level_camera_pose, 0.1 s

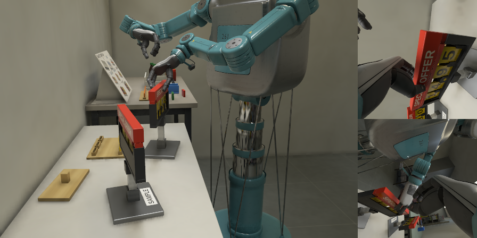R -119 83 1333, 4 77 -64, 85 -36 -38, 18, tips 15 31 124, 21 63 125, 4 64 126. L -75 204 1207, -10 76 -64, 99 -2 -17, 17, tips 15 -31 124, 19 -63 125, 4 -63 126. Base. Camera 1216, 0 26 97, 100 1 0
R470521583504577436585464462018t500500500i500500500m500500500 L481551552490576436599498483017t500500500i500500500m500500500 B500500500

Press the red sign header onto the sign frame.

L482553552491575435599498484002t504460479i500527489m500515494
